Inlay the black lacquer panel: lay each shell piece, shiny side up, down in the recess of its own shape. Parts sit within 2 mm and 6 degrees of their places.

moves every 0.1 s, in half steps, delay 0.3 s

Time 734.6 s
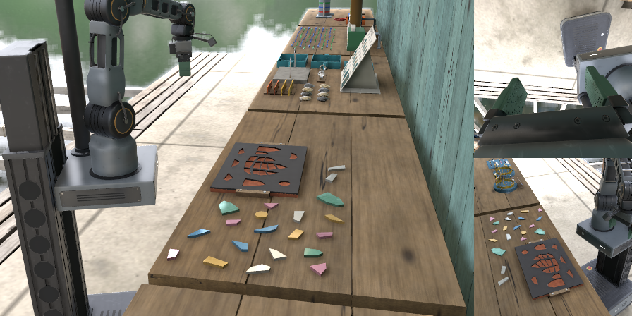C522 R456603702500600500510500400094e411540631

hold
R500494500
R500482500e500482500
R500466500e500464500
R500452500e500454500
R500448500e499456498
R500450500e499456498
R500452500e499456498
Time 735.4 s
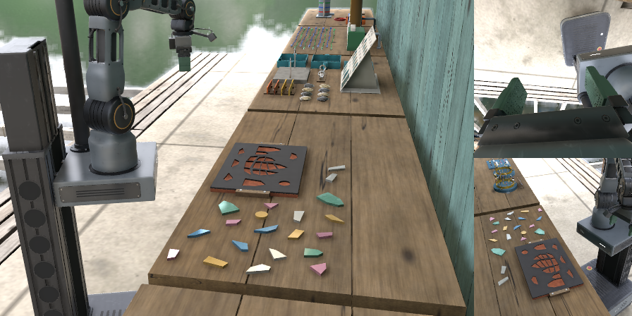C522 R456596702500600500510500400094e411534631

R500456500e500456500
R500458500e500456500
R500466500e501456502
R500482500e501468502
hold
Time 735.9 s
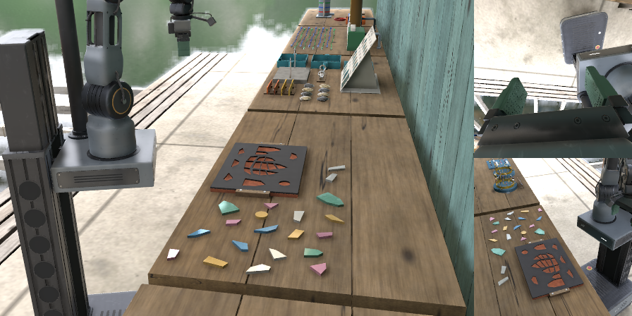C522 R456584702500600500510500400094e411523631

hold
hold
hold
hold
B500500495
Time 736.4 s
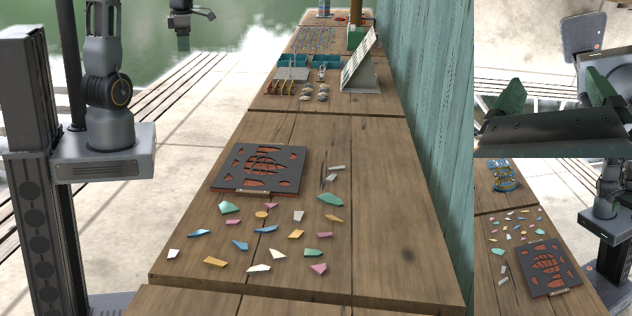C522 R456582702500600500510500400094e411519631

B500500482
R502498499 B500500465
B500500449
B500500438
R501500497 B500500430
B500500427
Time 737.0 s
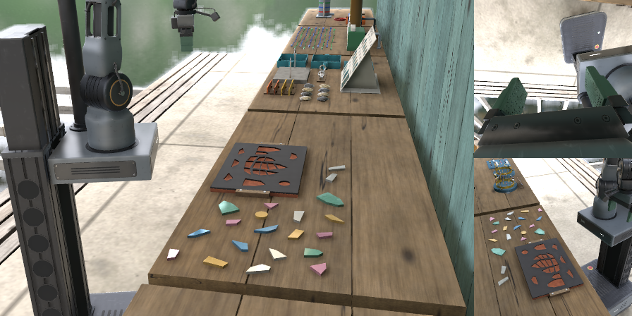C522 R463581696500600500501500400094e412519630

B500500428
B500500433
B500500442
B500500455
B500500470
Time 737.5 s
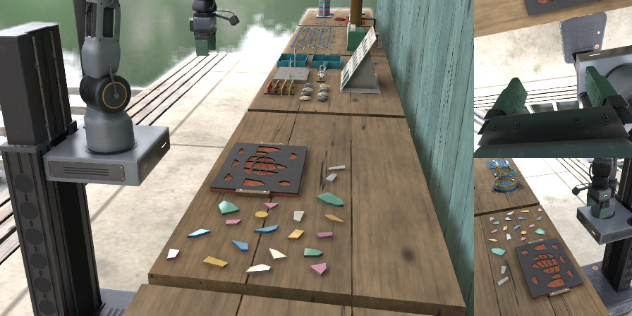C522 R479581675500600500476500403094e413519624

R499500503 B501500486
B508500494
B523500492
B539499483
B548499477
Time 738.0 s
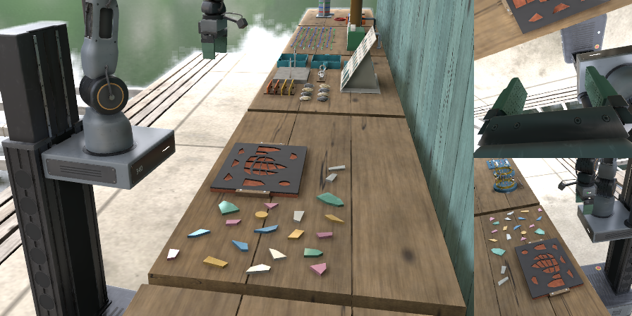C522 R485581666501600500467500406094e414519622

B546499478
B537499485
B521500491
hold
hold
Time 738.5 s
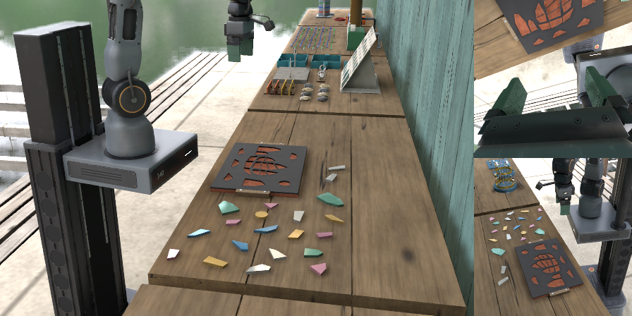C522 R508581652500600500460500408094e434519613

hold
hold
hold
hold
hold
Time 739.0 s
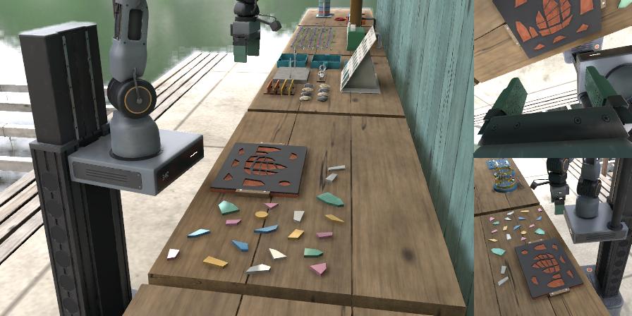C522 R509581651500600500460500408094e435519612

R501504497500498500493
R500520481500492500500
R501542460500486500500
R503564437500480500500
R504580422500474500493
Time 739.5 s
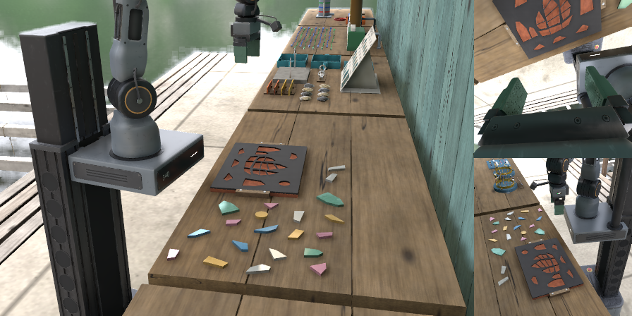C522 R509583650500600500462500407094e435519612

R502590412500470500494
R498592405500468500500
R493592401500470500500
R489592401500470500500
R483592403497470499500
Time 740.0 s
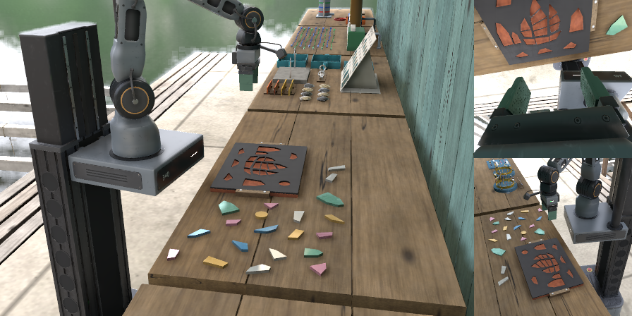C522 R510604630500600501485501401081e435519610

R478590403497472499500
R472590405499472498500
R468592407500472500500
R463594410498472501500
R462596415498474501500
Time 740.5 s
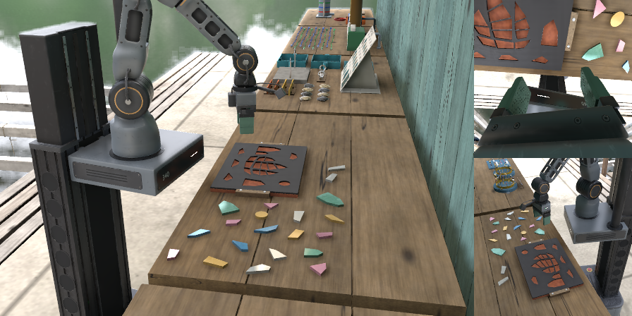C522 R506625607500600500508500400081e441519608

R462594423499476498500
R464590433499478498500
R470580448498482501500
R479568461498486501500
R487552475499490498500
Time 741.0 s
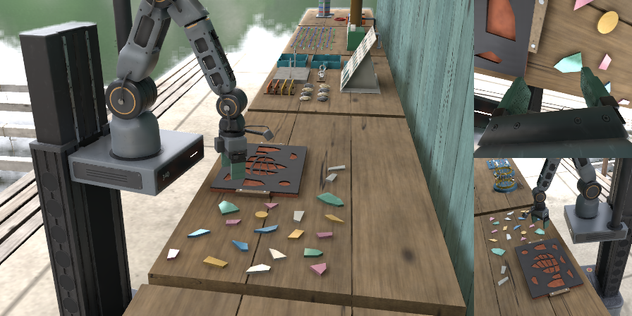C522 R495652584500600501533501406081e460526596

R492538486
R496520493
hold
hold
hold
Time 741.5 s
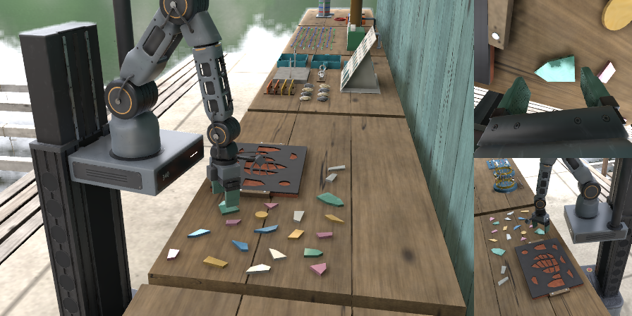C522 R492665577500600500540500408081e470534588

R503512501500500500494
R504522500
R504524500
R502518499
R500512500
R500508500
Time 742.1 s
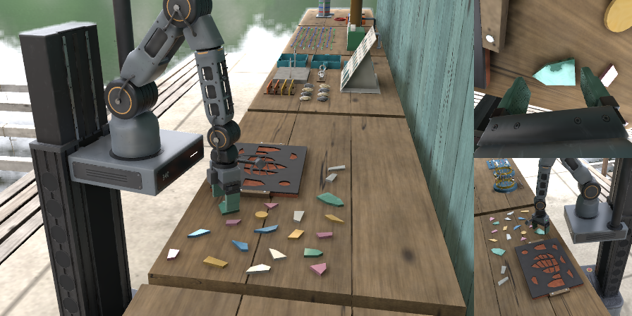C522 R492668577500600500540500408081e473536586

R500504500
hold
hold
R500500500501500502493
hold
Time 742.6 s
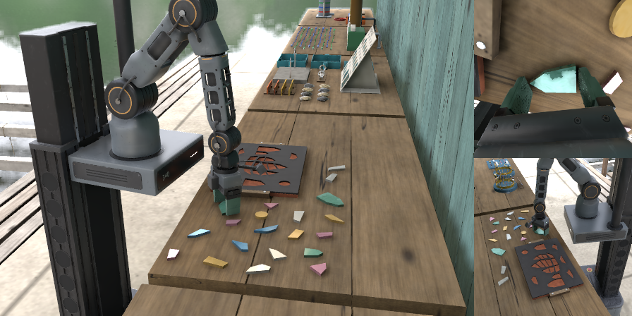C522 R492670577500600500540500408075e474538586

hold
hold
hold
R500500500499500498493
hold
R500500500500500500493
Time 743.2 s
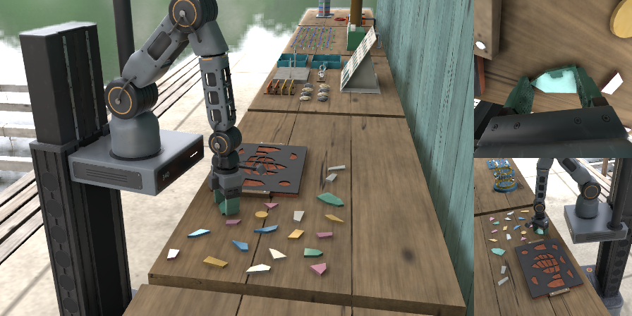C522 R492670577500600501540501408068e474538586

hold
hold
R500476500
R501454502500504500500
R508450514500528500500
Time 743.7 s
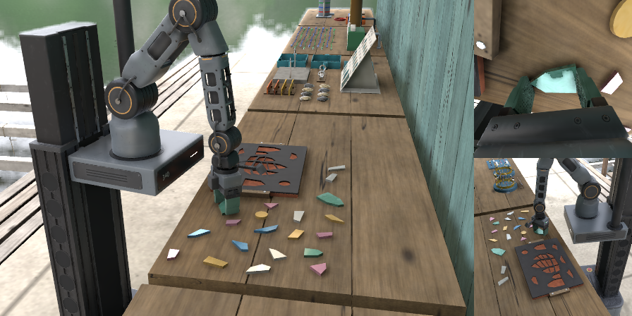C522 R492670577500600500540500408067e474538586

R518460529498554501500
R526476538498572501500
R528488542500578500500
R526496543502582499500
R526498543500582500500
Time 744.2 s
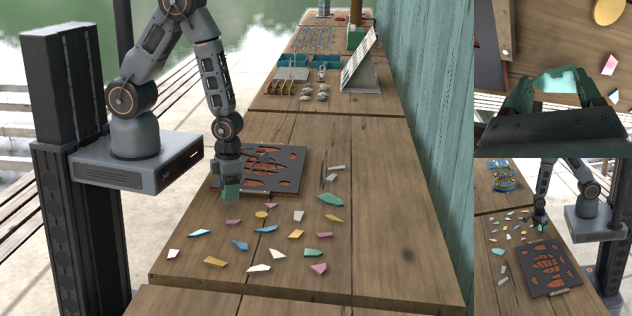C522 R495660582500600499508499400067e468531593

R526500543500582500500
R528500542500582500500
R528500542500582500500
R526500543500582500500
R526500543500582500500
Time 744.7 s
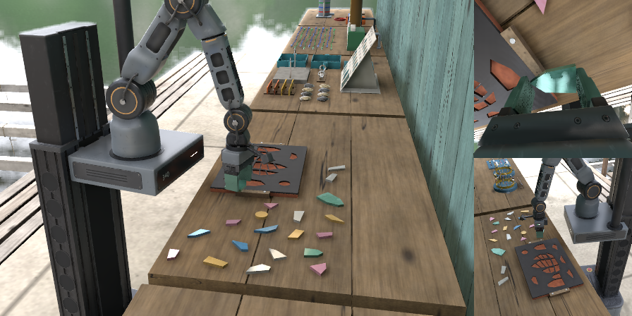C522 R502660592500600500445500416067e470531598

R525500541500580500500
R524502539499576498500
R523506537499572498500
R519508531500562500500
R517512525502550499500
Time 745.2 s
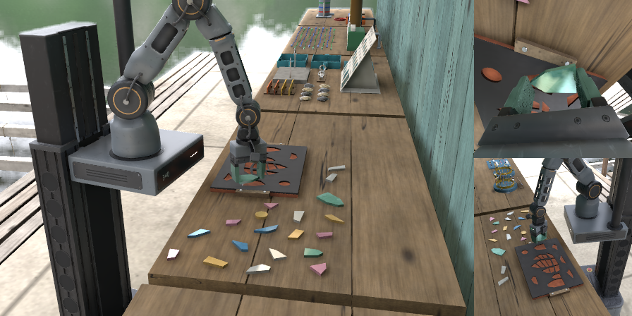C522 R509660604500600500402500480067e473533606

R510516517502532499500
R506520510500520500500
R503514505
hold
hold
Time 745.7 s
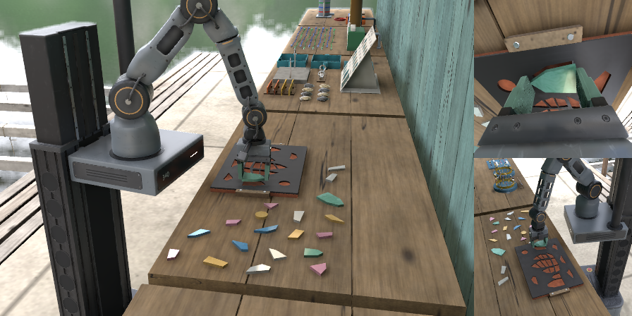C522 R513663610500600500402500518067e477536609

R499498498
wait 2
R500504500
R501510502
R501510502
R501508502
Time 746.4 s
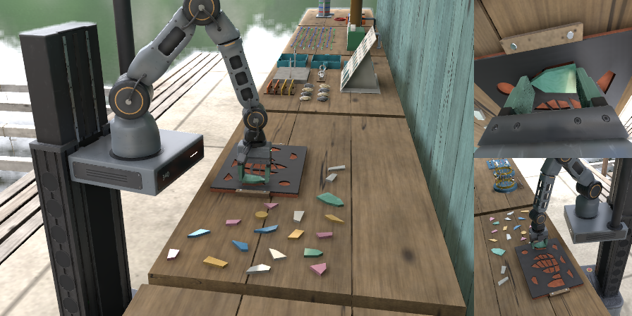C522 R513664610500600500402500520067e479537609

R500506500
R500506500
hold
hold
hold
